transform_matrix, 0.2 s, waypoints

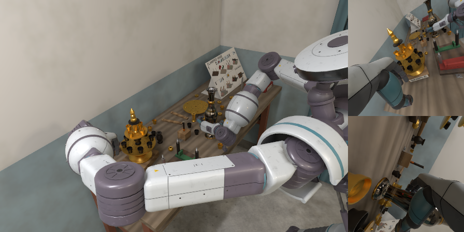R 724 -139 99, 53 -82 -21, 84 54 0, 100, tips 21 -3 153, 30 118 155, 6 118 155. L 744 499 202, -1 0 -100, -64 76 0, 43, tips 21 -26 153, 30 -89 155, 5 -90 155. Base. Camera -140 765 983, 67 -49 -56, -62 -78 -7
right matrix: -0.116 0.842 0.527 0.724 0.174 0.540 -0.824 -0.139 -0.978 -0.004 -0.210 0.099; gripper: 0.100; thumb: 0.021 -0.003 0.153; index: 0.030 0.118 0.155; middle: 0.006 0.118 0.155
left matrix: -0.764 -0.645 -0.005 0.744 -0.645 0.764 0.000 0.499 0.004 0.003 -1.000 0.202; gripper: 0.043; thumb: 0.021 -0.026 0.153; index: 0.030 -0.089 0.155; middle: 0.005 -0.090 0.155
base: 0.000 0.000 0.000

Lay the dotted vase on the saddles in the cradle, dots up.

right matrix: -0.114 0.840 0.531 0.727 0.175 0.543 -0.822 -0.142 -0.978 -0.001 -0.209 0.100; thumb: 0.021 -0.002 0.153; index: 0.030 0.119 0.155; middle: 0.006 0.119 0.155
left matrix: -0.764 -0.645 -0.004 0.744 -0.645 0.764 0.000 0.500 0.004 0.002 -1.000 0.203; thumb: 0.021 -0.025 0.153; middle: 0.005 -0.089 0.155
